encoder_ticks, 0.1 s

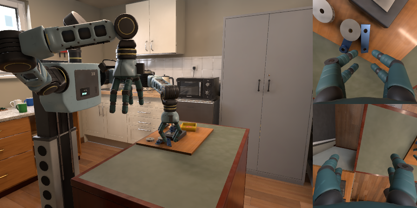R joints 128 59 -113 90 -71 101 119, 481 -339 1144, 0 0 -100, 0 100 0, 112, tips 19 -66 131, 19 66 131, -19 66 131, -19 -66 131. L joints 87 9 -98 66 -89 81 75, 534 15 919, 0 0 -100, 95 32 0, 29, tips 19 23 131, 19 -23 131, -19 -23 131, -19 23 131. Torso joints 719. Base. Camera 730 -905 1253, -27 95 -18, 96 27 -1
3508,2720,767,3073,1239,3195,3402,112,19,-66,131,19,66,131,-19,66,131,-19,-66,131,3037,2155,933,2800,1034,2969,2905,29,19,23,131,19,-23,131,-19,-23,131,-19,23,131,719,0,0,2048

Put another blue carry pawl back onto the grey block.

3508,2720,767,3072,1239,3195,3401,112,19,-66,131,19,66,131,-19,66,131,-19,-66,131,3035,2153,932,2799,1031,2965,2909,29,19,23,131,19,-22,131,-19,-23,131,-19,23,131,719,0,0,2048
